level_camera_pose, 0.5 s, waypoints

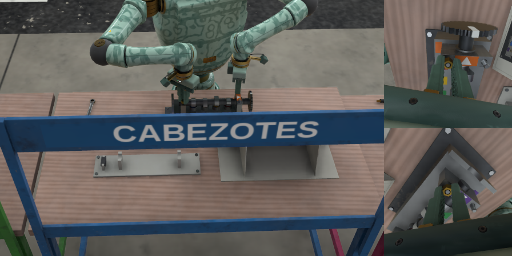R -19 1214 1375, 0 100 3, -83 -1 56, 12. L 186 1214 1438, 0 100 0, -14 0 -99, 12. Base. Camera 1359, 1 70 71, 100 -1 0
R495803594500600503417499556012 L547803610500600500486500401012 B500500500

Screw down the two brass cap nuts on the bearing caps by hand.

R495804593499600502520499598009 L547803609500600500403500474009
